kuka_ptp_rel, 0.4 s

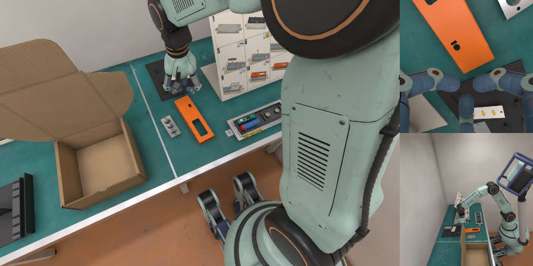R joints -9 11 101 -5 56 -22, 458 58 70, -2 -4 -100, 83 55 -4, 18, tips 0 -17 133, 15 8 132, -15 8 132. Torso joints 73. Base. Head -25 63. Camera 64 184 547, 41 -19 -89, -42 -91 0

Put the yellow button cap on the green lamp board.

PTP_REL {A1 -1.17, A2 7.70, A3 -8.86, A4 1.38, A5 0.55, A6 -12.66}
GRIP(18.1)
